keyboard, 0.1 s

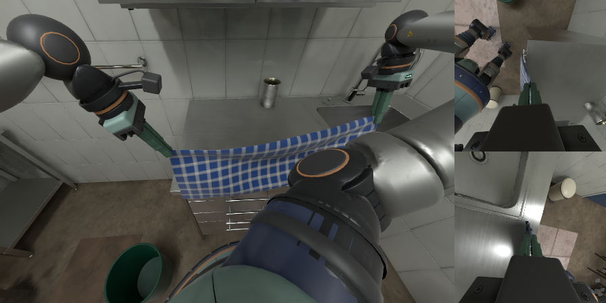R 470 289 397, 20 94 -26, 21 -30 -93, 3. L -147 272 248, 30 95 13, -22 -6 97, 2. Head -48 48. Camera 1396, 0 74 67, 100 0 0

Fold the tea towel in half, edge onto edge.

R> a4 f11 w17 i3 x1 L> a3 f10 w18 i2 j1 x1
